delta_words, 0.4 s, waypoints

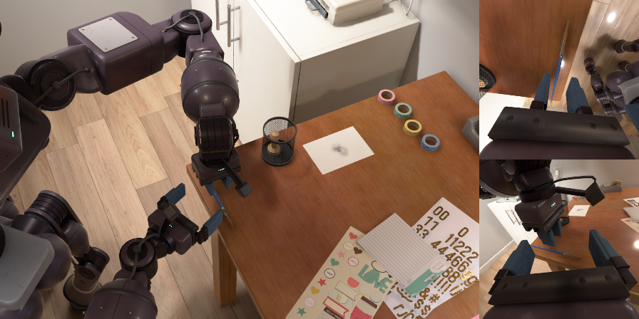R -74 1013 634, 63 5 77, 77 -1 -63, 94. L -37 1058 722, 1 100 0, -90 1 -43, 30. Camera 1135, 1 80 60, 100 -1 0

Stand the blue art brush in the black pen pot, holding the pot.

R down 1 L right 3 down 66 near 3 tipaway 0
